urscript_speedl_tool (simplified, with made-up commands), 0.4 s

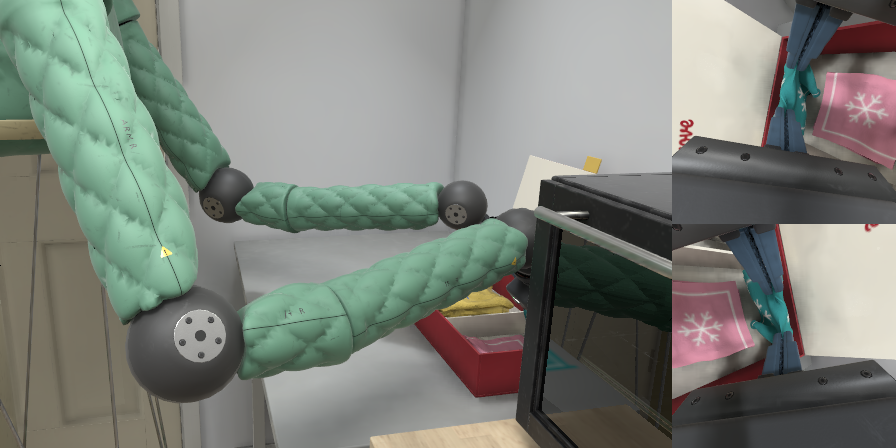R 384 391 923, 55 71 44, 73 -67 16, 2. L 369 390 997, 69 71 -17, -73 67 -16, 2. Base. Camera 506, 0 26 97, 100 -1 0

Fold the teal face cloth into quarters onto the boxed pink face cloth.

right: speedl(in_tool([0.014, -0.050, -0.032, 0.19, -0.01, 0.05]), a=5)
right: rq_move(248)
left: speedl(in_tool([0.008, 0.048, -0.035, -0.19, 0.00, -0.06]), a=5)
left: rq_move(247)
set_base([0.000, 0.000, 0.000])
